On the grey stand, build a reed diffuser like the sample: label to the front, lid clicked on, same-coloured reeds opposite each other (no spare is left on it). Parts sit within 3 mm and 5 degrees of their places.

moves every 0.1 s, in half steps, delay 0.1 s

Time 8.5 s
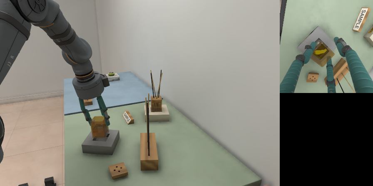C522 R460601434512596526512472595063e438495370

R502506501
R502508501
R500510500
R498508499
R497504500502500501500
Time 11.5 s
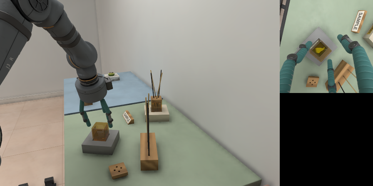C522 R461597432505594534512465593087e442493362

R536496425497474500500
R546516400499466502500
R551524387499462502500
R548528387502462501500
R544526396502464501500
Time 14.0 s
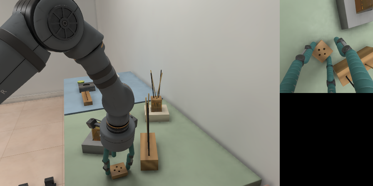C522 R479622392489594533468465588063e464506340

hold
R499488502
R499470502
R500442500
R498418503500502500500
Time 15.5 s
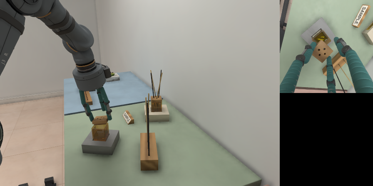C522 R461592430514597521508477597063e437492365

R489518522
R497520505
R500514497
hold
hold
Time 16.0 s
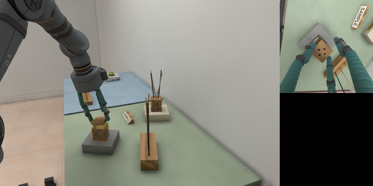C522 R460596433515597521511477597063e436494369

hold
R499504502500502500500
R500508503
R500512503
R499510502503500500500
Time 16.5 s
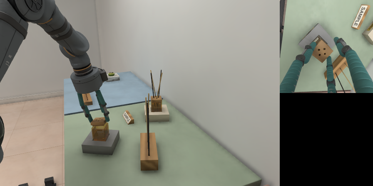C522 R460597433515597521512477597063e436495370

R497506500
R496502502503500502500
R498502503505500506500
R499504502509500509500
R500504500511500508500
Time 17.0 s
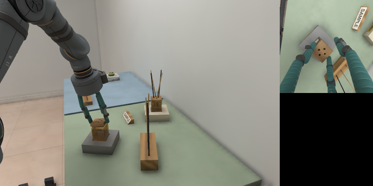C522 R459599434512596526513473595063e438495368

R500502500511500508500
R500502500511500508500
R501504498511500508500
R502504497
R502504497503500502500
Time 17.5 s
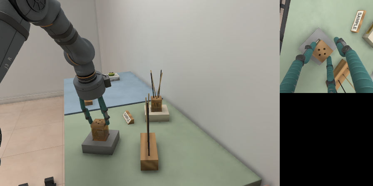C522 R460599433506594535515465592063e441495363

hold
R500504500
hold
hold
R500510500
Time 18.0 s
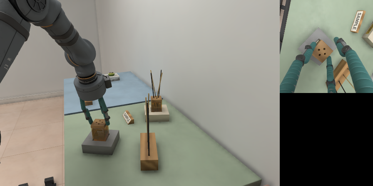C522 R460599433506594535515465592063e441495363

R500514500
R500520500
R500526500
R500530500
R500532500
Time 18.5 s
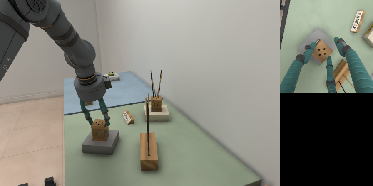C522 R460600433506593536514464592064e441496363

hold
hold
hold
hold
hold
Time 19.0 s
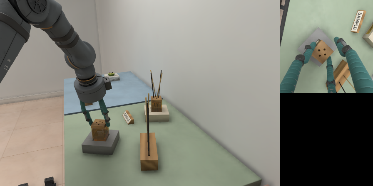C522 R460601433506593536514464592064e442496363

R501514498
R501502498
R500492500
R500482500
R498482499
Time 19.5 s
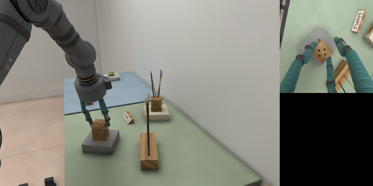C522 R460599433506594535515465592064e441495363

hold
R500498500
hold
hold
R500504497
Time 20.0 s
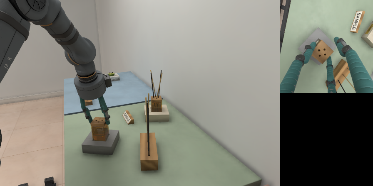C522 R460598433506594535515465592064e441495362

R500510497
R498514499
R500512500
hold
hold
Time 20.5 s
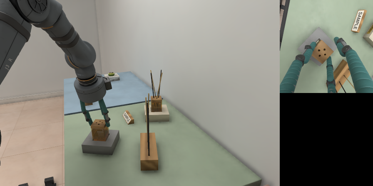C522 R460601433506593535515464592064e441496363

R500502500500500500517
hold
hold
R500500500
hold
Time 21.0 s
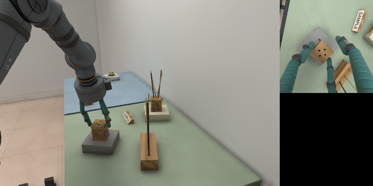C522 R460601433506593535515465592081e441496363

hold
hold
hold
R500498500
R500490500e500490500
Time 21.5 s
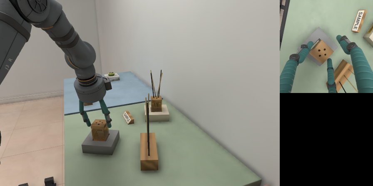C522 R460601433506593535515464592081e441496363

R500478500e502478501
R500466500e502466501
R501458498e500458500
R498450499e498454496
R499448502e498454496
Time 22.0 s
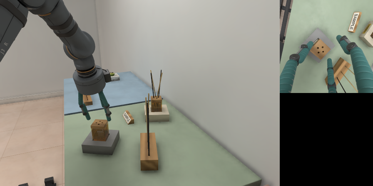C522 R460591433506593535515464592081e441486362

R500454500e500456500
R500458500e500456500
R500458500e502456501
R500454500e500456500
R500456500e500456500
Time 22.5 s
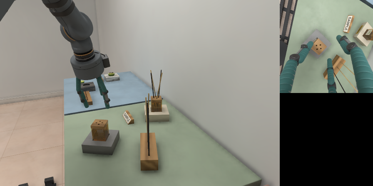C522 R460579433506593535515464592081e441476362

R500458500e502458501
R500458500e502456501
R500456500e499456502
R500460500e499460502
R500464500e502464501
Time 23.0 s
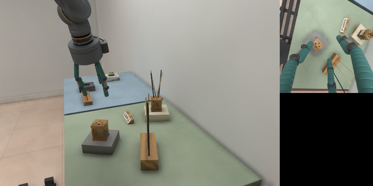C522 R460567433506593535515464592081e441464362

R500462500e502462501
R500462500e502460501
R500468500e503462507
R500478500e501474506
hold
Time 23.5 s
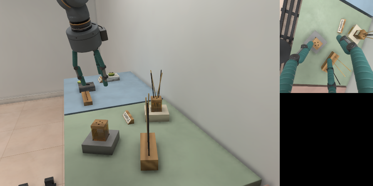C522 R460557433506593535515465592081e441452363

hold
hold
hold
hold
R512500494497502500460
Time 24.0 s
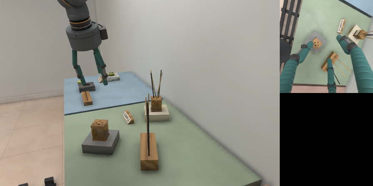C522 R460557433506593535515464592081e441452363

R529502484493506503460
R555506470488512506460
R580508456484516508460
R600510446481520509460
R610510438479524509468
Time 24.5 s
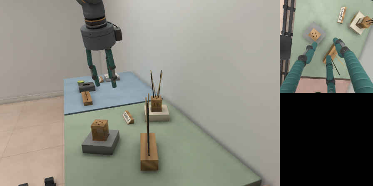C522 R477558423504597523528477593048e451455363

R610510438477526508500
R605510442477524505500
R589510450480520503500
R568508463484516501500
R546504474488510499500
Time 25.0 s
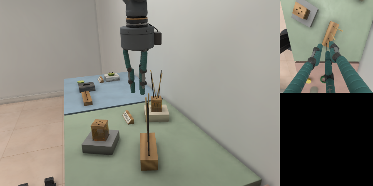C522 R503561408500600504547497588025e466466365

R528502485493506500500
R511502495
R503500500
hold
hold
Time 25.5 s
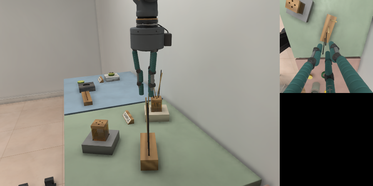C522 R507561406500600501550499587025e468469366

R500512497501500498500
R500526497502500497500
R498542496504500498500
R498556496504500498500
R500560497
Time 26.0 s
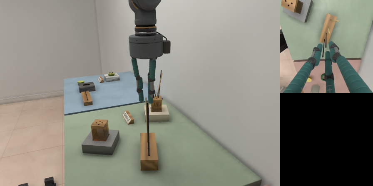C522 R507570405502600503550497587025e469470366

R500556503
R500542503
R500526500
R500512500
hold
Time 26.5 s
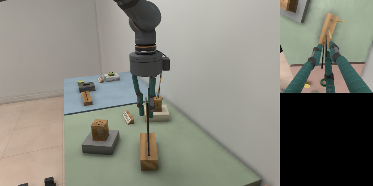C522 R507580406502600503550497587025e471476367

hold
R500500500500500500475
hold
hold
hold
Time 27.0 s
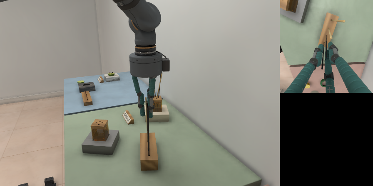C522 R507580406502600503550496587010e471476367

hold
hold
hold
hold
hold
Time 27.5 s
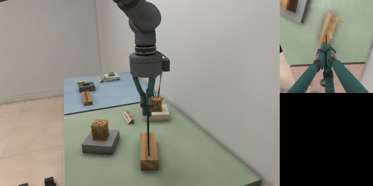C522 R507580406502600503550496587003e471476367

hold
R500484500
R498462499
R494432498
R487410501
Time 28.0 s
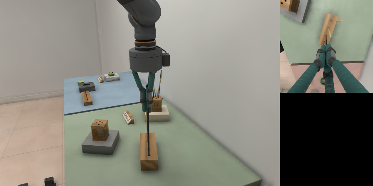C522 R506572406502600503550496587003e469470366

R460412508501500498500
R427430520502500497500
R398454530505500496500
R380472535506500495500
R374478536507500493500
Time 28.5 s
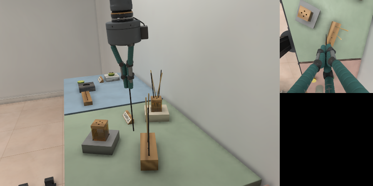C522 R489556410506600507550491586003e457456363

R375478534506500495500
R381480533505500496500e432472499
R389482532505500496500e440480499
R413492526505500496500
R439504520504500498500
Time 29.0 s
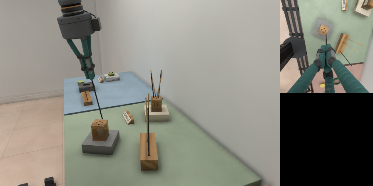C522 R454551420513598514549482585003e434446363

R468516514
R493522507
R502516501
R503506500
hold
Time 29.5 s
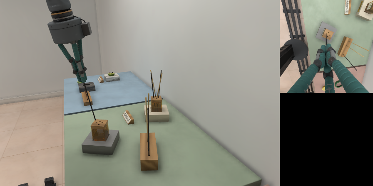C522 R450554422512598515549481585003e432447365

hold
R500504503
R500508503
R500510503
R502510501
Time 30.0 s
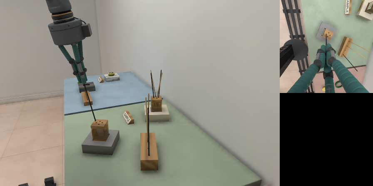C522 R450556422512598514549481585003e432447366

R502512501
R502514501
R503522502
R504530505
R505540506
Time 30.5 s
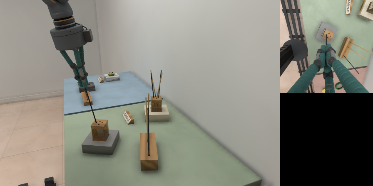C522 R451561423512598514549481585003e433450369

R507546507
R509548509500500500500
R509546509499500502500
R507538507499500502500
R504530505499500502500
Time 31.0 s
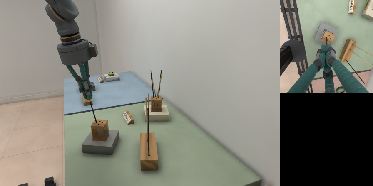C522 R453574425511598513549483585003e436458377

R502520504
R502512504
R502506501
hold
hold
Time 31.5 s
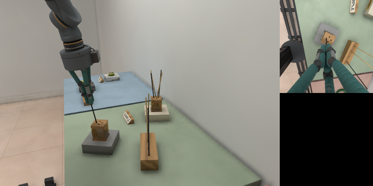C522 R454577426511599513549483586003e437460379

R500502500499500502512
hold
hold
hold
hold
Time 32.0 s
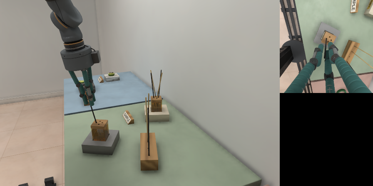C522 R454577426510599513549484586018e437460379

hold
R498486499
R496466495
R493442493
R494426488
R510432490
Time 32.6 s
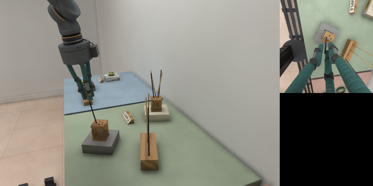C522 R453568425510599513549483586018e435453373

R535452495497500500506
R572480502495502504500
R603502507494502505500
R621510510494500505500
R625508507494500505500
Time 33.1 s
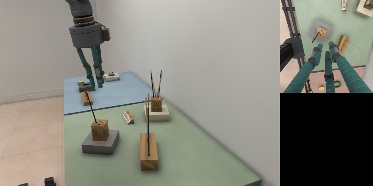C522 R470559425508599509550488586024e447457373

R623506506495500504500
R617506507496500502500
R602506508496500502500
R582506509497500500500
R554502507498500499500
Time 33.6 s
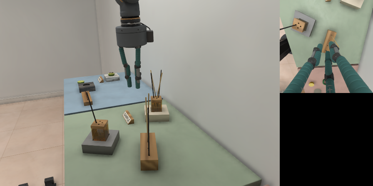C522 R501561426503600504550495586024e464476379

R532500503
R515498503
hold
hold
hold
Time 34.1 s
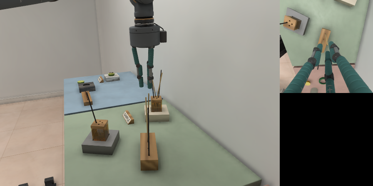C522 R507561427503600503550496586024e466481381

R504512498500498503500
R507526497501498506500
R508540499
R507550500500500503500
R506542499
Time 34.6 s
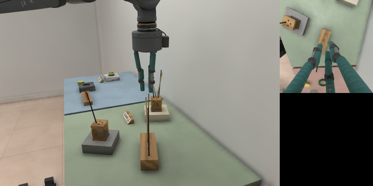C522 R508568426500600504550497587024e468489381

R502528501
R500512500
hold
hold
R500500500500500500484
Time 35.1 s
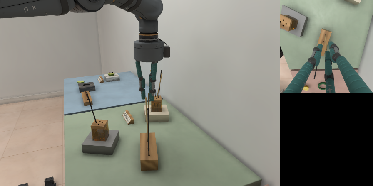C522 R509573426500600504550497587024e469490381

hold
hold
hold
hold
hold
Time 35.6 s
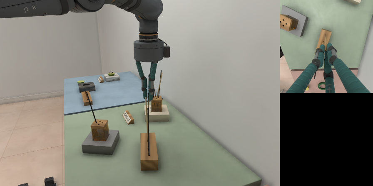C522 R509573426500600504550497587006e469491381

hold
R497506498
R493514495
R493522495
R496528499
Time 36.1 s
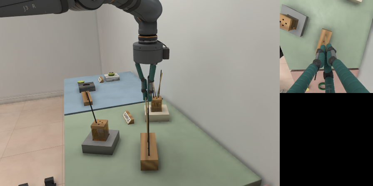C522 R508576425500600504550497587006e469489381

R497526500
R500518500
R500508500
hold
R500500500
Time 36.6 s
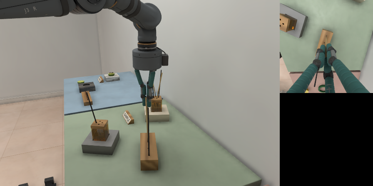C522 R507580425500600504550497587006e469491381

R500500500502500501494
hold
hold
hold
hold
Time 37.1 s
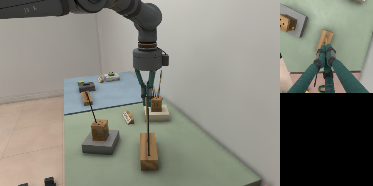C522 R507580425499600504550497587003e469491381

hold
hold
hold
R500484500
R501464498
R500432497
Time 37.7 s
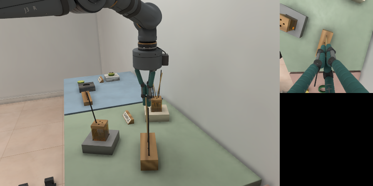C522 R507578425499600505550496587003e469489380

R490410497498500499500
R459412506495500497500
R425430516493500495500
R397454525490500493500
R379472529489500492500
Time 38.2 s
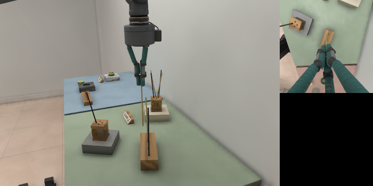C522 R497557427503600502550497587003e457470381

R373478530487500491500e416464529
R375478531489500492500
R383480527490500493500
R391484526490500493500
R413494522492500494500
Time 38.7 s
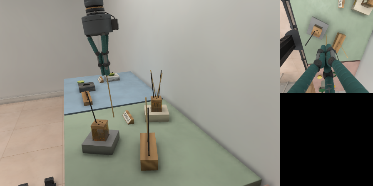C522 R463551435511599493550501587003e435462388

R440504516493500495500
R472516505
R497522498
R503516495
hold
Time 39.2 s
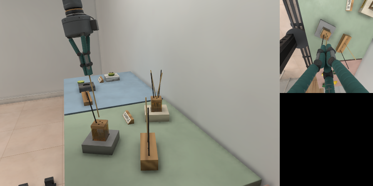C522 R452554438514598489550503586003e429464392

hold
R499500502
hold
R503504500
R501508498
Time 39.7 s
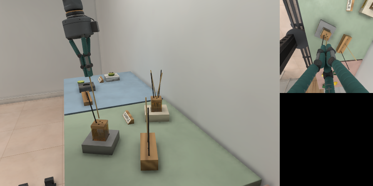C522 R452554438514598489550503587003e430464392

R501510498
R501510498
R501512498
R501516498
R504522498
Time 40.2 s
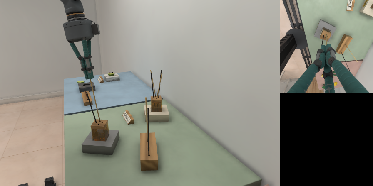C522 R453557437514598489550503587003e430465392

R504530498
R506538495
R507546493
R509550491502500501500
R507548493503500502500
